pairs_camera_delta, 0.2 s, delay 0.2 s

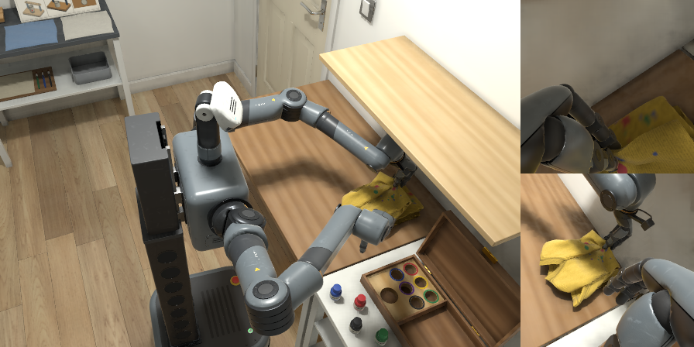R 322 180 1359, 2 63 78, 55 -65 52, 86, tips 17 -5 123, 28 98 125, 6 98 125, -17 98 121. L 489 36 1647, -12 72 68, -86 26 -44, 0, tips 12 -39 125, 24 -52 125, 6 -55 127, -13 -48 121. Base. Camera 1300, 3 -69 -72

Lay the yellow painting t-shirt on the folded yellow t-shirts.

R: position x=+0 y=+0 z=+0 grip=-1 thumb thumb_x=+0 thumb_y=+0 thumb_z=+0 index index_x=+0 index_y=+0 index_z=+0 middle middle_x=+0 middle_y=+1 middle_z=+0 ring ring_x=+0 ring_y=+0 ring_z=+0 | L: position x=+7 y=-3 z=+7 rotation rx=+0.0 ry=+0.7 rz=+0.0 thumb thumb_x=+11 thumb_y=-43 thumb_z=-23 index index_x=-2 index_y=+23 index_z=-12 middle middle_x=+0 middle_y=+16 middle_z=-9 ring ring_x=+0 ring_y=+0 ring_z=+0 | base forward=+0 left=+0 turn_left=+0.0
